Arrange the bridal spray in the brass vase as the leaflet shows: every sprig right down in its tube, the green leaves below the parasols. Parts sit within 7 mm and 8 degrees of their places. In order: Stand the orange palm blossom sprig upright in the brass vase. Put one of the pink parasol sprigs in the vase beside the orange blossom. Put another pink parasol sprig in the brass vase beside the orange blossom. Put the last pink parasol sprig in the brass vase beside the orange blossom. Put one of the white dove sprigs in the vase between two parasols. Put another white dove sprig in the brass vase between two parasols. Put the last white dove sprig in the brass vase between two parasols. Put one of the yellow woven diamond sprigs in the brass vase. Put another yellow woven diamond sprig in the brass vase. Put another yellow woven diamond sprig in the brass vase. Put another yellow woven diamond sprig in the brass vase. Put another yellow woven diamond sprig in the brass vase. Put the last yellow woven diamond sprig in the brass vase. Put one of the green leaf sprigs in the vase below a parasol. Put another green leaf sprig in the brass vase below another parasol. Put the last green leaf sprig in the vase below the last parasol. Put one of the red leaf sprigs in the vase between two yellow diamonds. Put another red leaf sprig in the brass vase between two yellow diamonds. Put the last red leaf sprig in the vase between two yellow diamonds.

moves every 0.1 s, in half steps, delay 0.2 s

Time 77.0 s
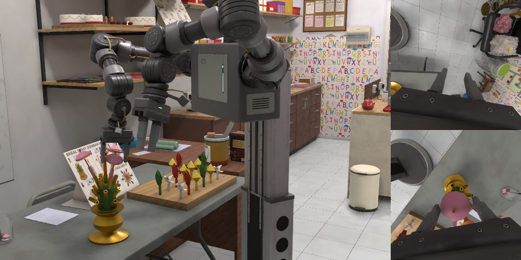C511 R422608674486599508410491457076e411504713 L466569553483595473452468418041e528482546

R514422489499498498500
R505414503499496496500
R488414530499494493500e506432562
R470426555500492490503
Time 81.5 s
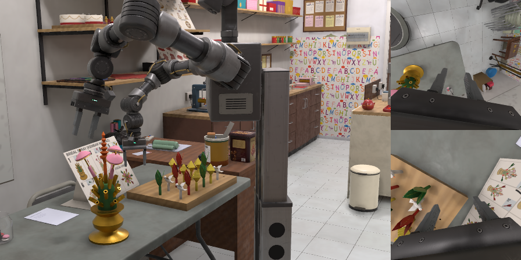C511 R429644795500600500401500483079e459534823 L409569607472595484419468451041e464482569

B500500418
B500500419
B500500423
B500500425
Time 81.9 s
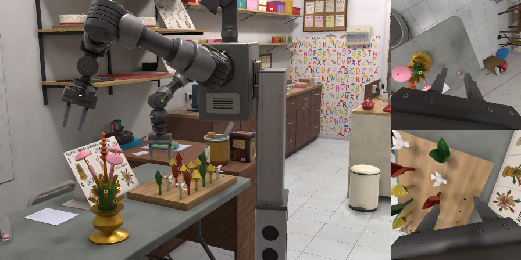C511 R458644820500600500400500508079e495534840 L392569644469595492409468473041e436482593

B500500428
B500500433
B500500440
B500500445
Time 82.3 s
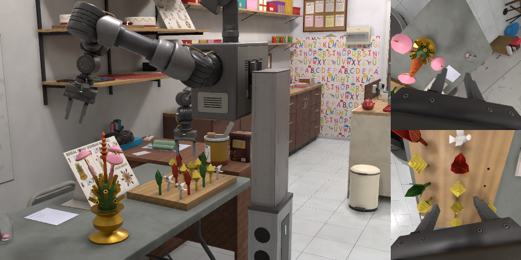C511 R490644837500600499405500531079e530534848 L386569680468595499405468494041e416482621

L500500497 B500500451
R499498498 B500500458
B500500466
B500500473
